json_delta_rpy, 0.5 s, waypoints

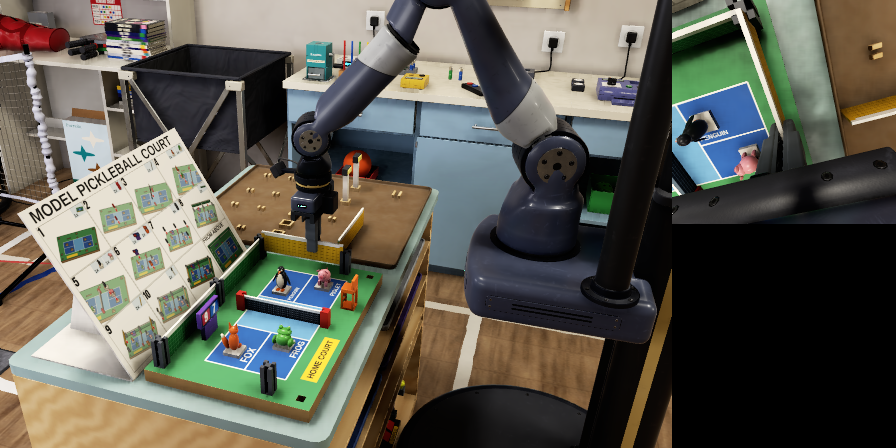R 469 90 74, 0 -1 -100, -4 -100 1, 3. Base. Camera 120 1118 656, 25 -86 -44, -96 -29 1

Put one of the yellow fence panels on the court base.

{"arm": {"position": {"x": -0.4, "y": -0.2, "z": -15.7}, "rotation": {"roll": 0.0, "pitch": -0.1, "yaw": 0.0}, "grip": 0.00}}
